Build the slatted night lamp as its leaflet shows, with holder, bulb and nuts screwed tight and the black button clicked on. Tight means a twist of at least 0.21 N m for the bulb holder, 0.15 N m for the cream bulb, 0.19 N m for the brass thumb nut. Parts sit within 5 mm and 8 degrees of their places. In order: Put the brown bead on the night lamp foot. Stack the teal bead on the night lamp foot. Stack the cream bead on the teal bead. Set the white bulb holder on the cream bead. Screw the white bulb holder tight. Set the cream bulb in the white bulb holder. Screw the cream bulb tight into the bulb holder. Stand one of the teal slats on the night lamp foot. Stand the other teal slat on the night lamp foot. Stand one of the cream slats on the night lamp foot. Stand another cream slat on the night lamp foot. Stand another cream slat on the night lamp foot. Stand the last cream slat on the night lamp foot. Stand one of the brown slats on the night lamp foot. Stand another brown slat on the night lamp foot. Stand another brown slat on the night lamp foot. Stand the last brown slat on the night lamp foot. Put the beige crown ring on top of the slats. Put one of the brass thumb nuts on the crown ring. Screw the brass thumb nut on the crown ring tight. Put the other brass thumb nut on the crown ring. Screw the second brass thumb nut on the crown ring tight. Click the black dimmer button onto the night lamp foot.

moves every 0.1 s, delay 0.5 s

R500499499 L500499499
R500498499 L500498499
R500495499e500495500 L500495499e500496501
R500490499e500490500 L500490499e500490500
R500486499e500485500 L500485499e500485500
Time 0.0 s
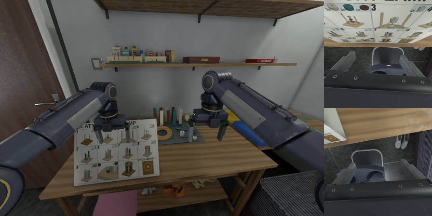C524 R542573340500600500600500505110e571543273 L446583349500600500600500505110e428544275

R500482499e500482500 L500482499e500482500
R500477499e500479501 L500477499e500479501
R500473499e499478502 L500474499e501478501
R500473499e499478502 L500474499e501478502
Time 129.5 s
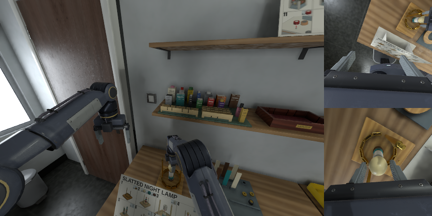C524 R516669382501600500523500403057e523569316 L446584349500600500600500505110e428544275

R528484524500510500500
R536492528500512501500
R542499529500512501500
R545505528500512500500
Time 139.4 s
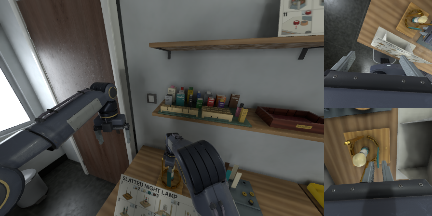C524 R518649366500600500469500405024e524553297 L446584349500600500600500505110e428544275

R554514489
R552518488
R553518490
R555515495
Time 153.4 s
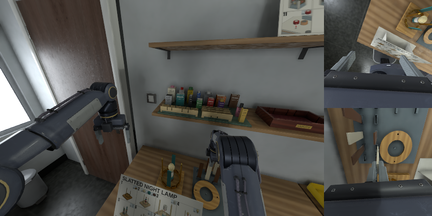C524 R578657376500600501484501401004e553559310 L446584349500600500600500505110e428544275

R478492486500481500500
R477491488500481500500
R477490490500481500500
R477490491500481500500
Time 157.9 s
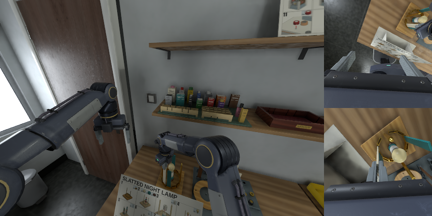C524 R503656371500600500574500567004e538560311 L446584349500600500600500505110e428544275

R500505499
R500505499
R500505499
R501504499
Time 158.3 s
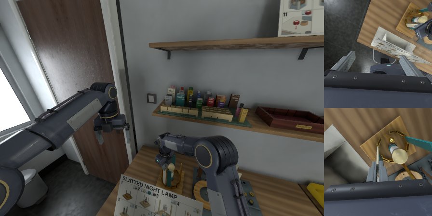C524 R503658371500600500574500567004e537561312 L446584349500600500600500505110e428544275

R501503499
hold
hold
R500499499500500500514
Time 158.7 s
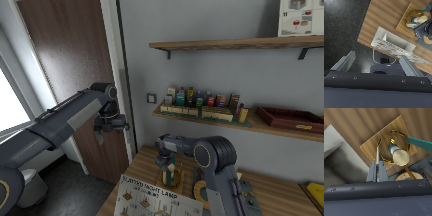C524 R503661371500600500574500567004e537561313 L446584349500600500600500505110e428544275

R500499499500500500513
hold
hold
hold
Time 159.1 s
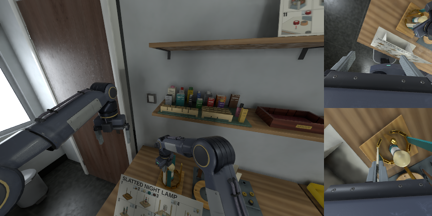C524 R503662371500600500574500567004e537562313 L446584349500600500600500505110e428544275

hold
hold
R500490499
R500477500501499500507
R494468505501498500500
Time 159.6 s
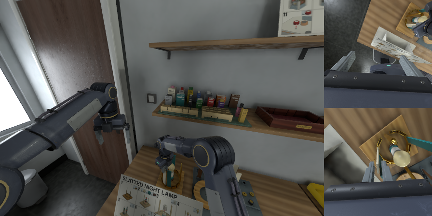C524 R503662371500600500574500567017e537562313 L446584349500600500600500505110e428544275

R484470512500496500500
R476477523499494500500
R473487531500493500500
R480497536500494500500
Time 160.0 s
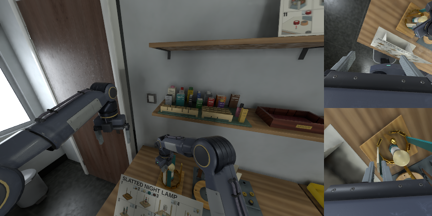C524 R503658371500600500574500568017e537560311 L446584349500600500600500505110e428544275

R493507536500496500500
R511513536
R527513534501498500500
R540508530501497500500
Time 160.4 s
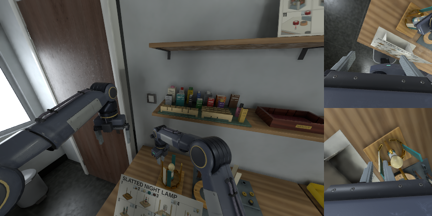C524 R494648380500600500568500573024e532565315 L446584349500600500600500505110e428544275

R549502526501497500500
R552498521501496500500
R556498518500495500500
R556503512500495500500
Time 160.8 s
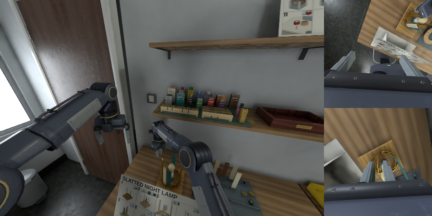C524 R497652395500600499565500576024e529579325 L446584349500600500600500505110e428544275

R555509506500495500500
R556510499501494500500
R557509493501493500500
R558507492500493500500
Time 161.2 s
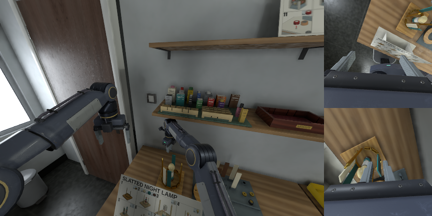C524 R518652406500600500560500580024e539585330 L446584349500600500600500505110e428544275

R558505496500494500500
R557503502500494500500
R557501505500494499500
R557500502500494499500
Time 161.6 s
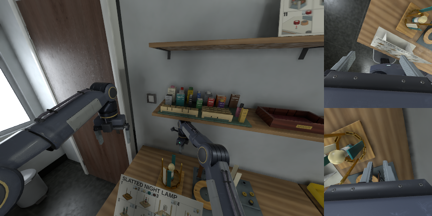C524 R545657406500600500551500586024e552583330 L446584349500600500600500505110e428544275

R556498497500493500500
R553496486500493500500
R547495474501494500500
R539494467501495499500
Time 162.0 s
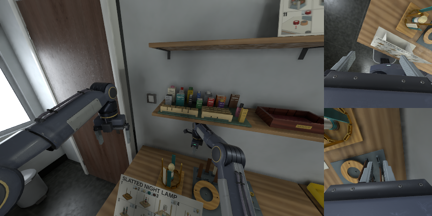C524 R566658407500600500545500589024e564586329 L446584349500600500600500505110e428544275

R530494465500495499500
R520499471
R512506481500498500500
R505508491
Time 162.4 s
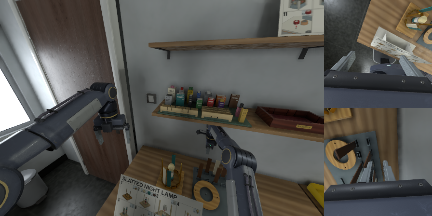C524 R589657402499600500536500593024e575584325 L446584349500600500600500505110e428544275

hold
R499499498
hold
hold
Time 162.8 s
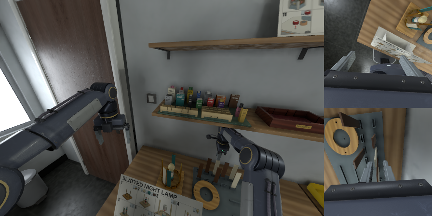C524 R598658391500600500531500595024e582576317 L446584349500600500600500505110e428544275

R499505499
R499515498500499500500
R499519498
R499515499500500500476
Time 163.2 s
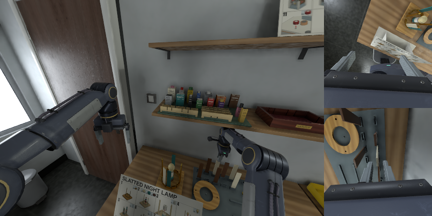C524 R599659390500600500530500595024e582575316 L446584349500600500600500505110e428544275

R499509499500500500500
hold
R500501499
hold
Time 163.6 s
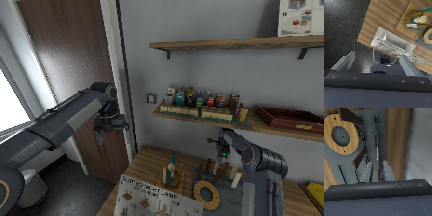C524 R599664389500600500530500596024e583577317 L446584349500600500600500505110e428544275

hold
hold
hold
R499487499
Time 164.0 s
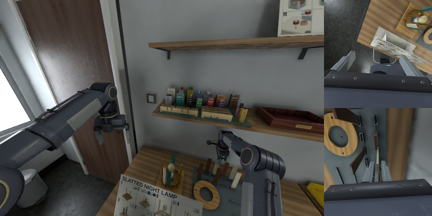C524 R599667389500600500530500596005e583578318 L446584349500600500600500505110e428544275

R499476500
R499477508500499500500
R496486517500497500500
R489494525500496500500
R479497529501495500500
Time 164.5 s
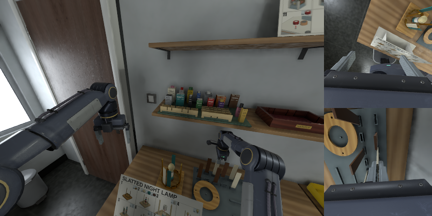C524 R599666389500600500530500596004e583578318 L446584349500600500600500505110e428544275

R465497525501494500500
R454496518500493500500
R448496512500491500500
R446497507500490500500
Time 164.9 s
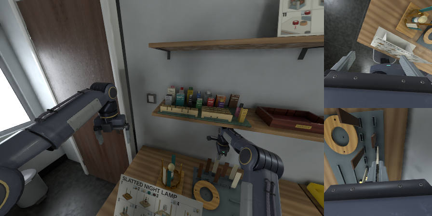C524 R597658396500600500526500596004e580581322 L446584349500600500600500505110e428544275

R444498503501490500500
R444500499501490500500
R444500495500490500500
R445500493500490500500
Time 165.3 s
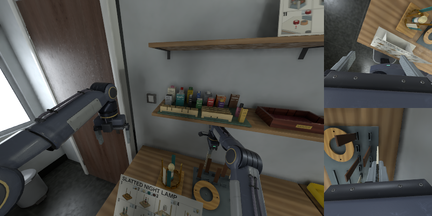C524 R582657404500600500518500598004e571586328 L446584349500600500600500505110e428544275

R446499493500491500500
R445496495500491500500
R446493502500492500500
R448491508500492501500
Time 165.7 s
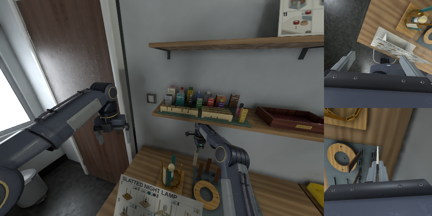C524 R559658406500600500503500600004e561583328 L446584349500600500600500505110e428544275

R453490506500493501500
R458489499500494500500
R469490488500496500500
R478493480
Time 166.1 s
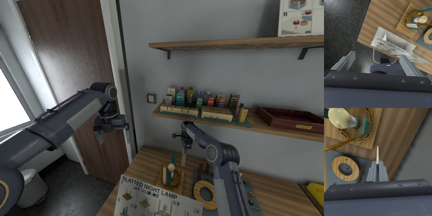C524 R535657404500600500489500599004e550582329 L446584349500600500600500505110e428544275

R489501482500499500500
R496509489
R499509495
hold
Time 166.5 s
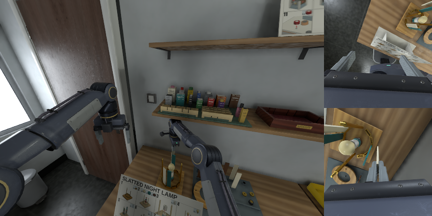C524 R516653405500600500480500598004e540585330 L446584349500600500600500505110e428544275

hold
hold
R501499497
R501500495
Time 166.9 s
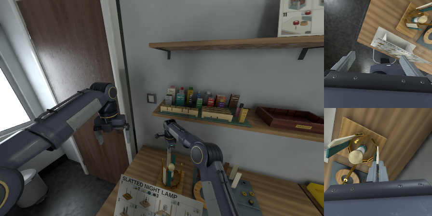C524 R512654400500600500478501598004e541581328 L446584349500600500600500505110e428544275

R501501494
R501502495
R501503497
R501504499
R501505499
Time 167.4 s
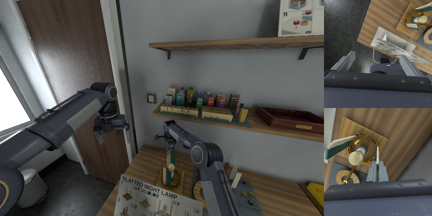C524 R512655399500600500478500598004e541580328 L446584349500600500600500505110e428544275

R500505499
R500504499
R500504499
R501504499
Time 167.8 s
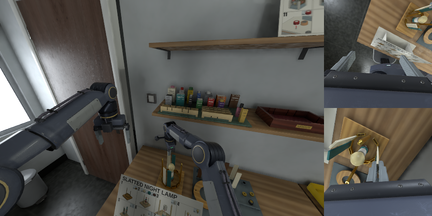C524 R512656398500600500478500598004e542579327 L446584349500600500600500505110e428544275

R501505499
R501505499
R500505499
R500504499
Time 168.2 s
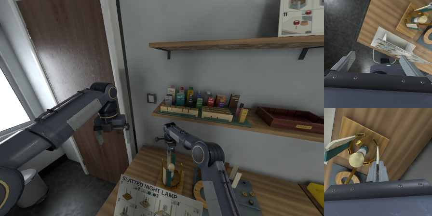C524 R512658398500600500478500598004e542580328 L446584349500600500600500505110e428544275

R500503499
hold
hold
hold
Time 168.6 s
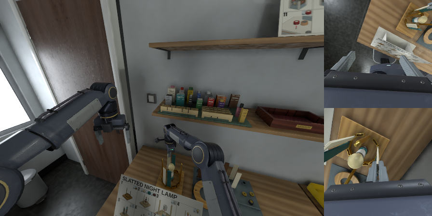C524 R512661398500600499478500598004e542581328 L446584349500600500600500505110e428544275

R500499498501500500514
R500499498501500500513
hold
hold
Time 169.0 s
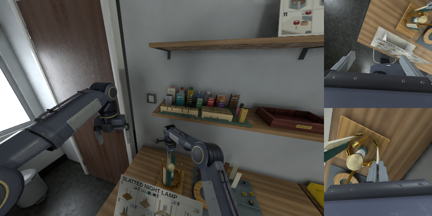C524 R512662398500600500478500598004e542581329 L446584349500600500600500505110e428544275

hold
R501499499
R501495499
R501484499
R502476495500501500507
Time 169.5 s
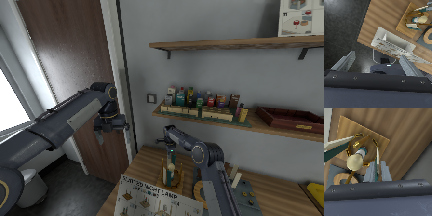C524 R512662398500600500478500598017e542581328 L446584349500600500600500505110e428544275

R508477485500503500500
R515485476500505500500
R524491474500506500500
R532498479500506500500
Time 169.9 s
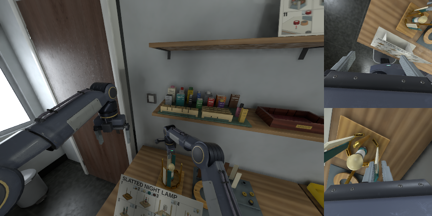C524 R512661398500600500479500598017e542580328 L446584349500600500600500505110e428544275

R542505490499506500500
R548508498499507500500e520498496
R554508497500507500500e522497494
R552504489500506500500
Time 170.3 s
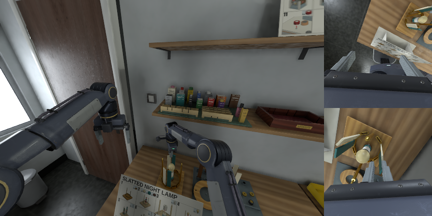C524 R516653391500600501483499599019e548570321 L446584349500600500600500505110e428544275

R552501480500506500500
R552499475500506500500
R552499473500507500500
R552500474500507500500
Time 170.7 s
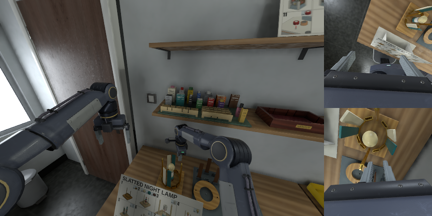C524 R534655388500600500493500600024e557566317 L446584349500600500600500505110e428544275

R551500477500506500500
R553499479500506500500
R554498481500507500500
R553499484500508500500
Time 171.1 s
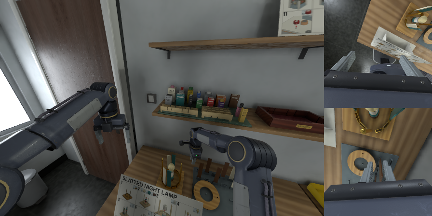C524 R556655380500600500502500600024e568560309 L446584349500600500600500505110e428544275

R553502488500509499500
R552504493500509499500
R551502497500507500500
R551499499500506500500
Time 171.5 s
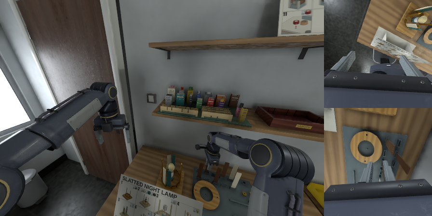C524 R578656370500600500512500599024e577558301 L446584349500600500600500505110e428544275

R545497500500504500500
R537498499500503500500
R525503499500502499500
R513507499500502499500
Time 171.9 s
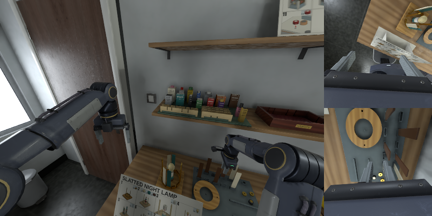C524 R604657367500600500525500597024e584560300 L446584349500600500600500505110e428544275

R505505500
hold
R499499499
hold
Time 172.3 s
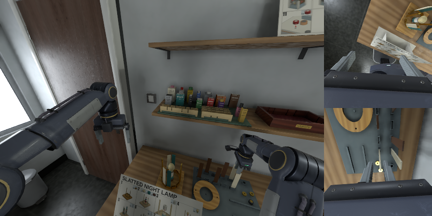C524 R619657367500600500530500595024e589565302 L446584349500600500600500505110e427544275

hold
hold
R498499499
hold
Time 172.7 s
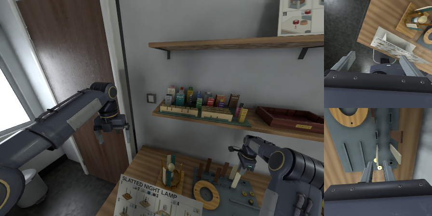C524 R621658367500600500531500595024e590566303 L446584349500600500600500505110e428544275

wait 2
R499508499500499500500
R498517499
R498519499
R499513499500500500476
R500507499
